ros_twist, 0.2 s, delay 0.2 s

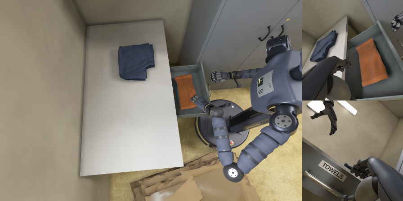R 287 -195 749, 81 30 -50, 47 18 87, 57, tips 15 11 125, 21 83 125, 4 83 126, -13 83 121, -28 85 109. L 404 92 902, 6 -1 -100, -57 82 -4, 96, tips 15 12 123, 21 -106 124, 4 -106 125, -12 -107 122, -28 -104 102. Base. Camera 639 502 2025, 8 -32 -94, -98 -19 -2

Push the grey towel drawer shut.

right_twist: {linear: {x: 0.031, y: 0.010, z: -0.013}, angular: {x: 0.01, y: -0.03, z: -0.03}}
right_gripper: {position: 0.029}
right_thumb: {thumb_x: 0.000, thumb_y: 0.015, thumb_z: 0.000}
right_index: {index_x: 0.000, index_y: -0.021, index_z: 0.001}
right_middle: {middle_x: 0.000, middle_y: -0.029, middle_z: 0.000}
right_ring: {ring_x: 0.000, ring_y: -0.021, ring_z: 0.001}
right_little: {little_x: 0.005, little_y: -0.026, little_z: 0.001}
left_twist: {linear: {x: -0.001, y: 0.002, z: -0.001}, angular: {x: 0.00, y: 0.00, z: 0.00}}
left_gripper: {position: 0.096}
left_thumb: {thumb_x: 0.000, thumb_y: 0.000, thumb_z: 0.000}
left_index: {index_x: 0.000, index_y: 0.000, index_z: 0.000}
left_middle: {middle_x: 0.000, middle_y: 0.000, middle_z: 0.000}
left_ring: {ring_x: 0.000, ring_y: 0.000, ring_z: 0.000}
left_little: {little_x: 0.000, little_y: 0.000, little_z: 0.000}
cmd_vel: {linear: {x: 0.000, y: 0.000}, angular: {z: 0.00}}
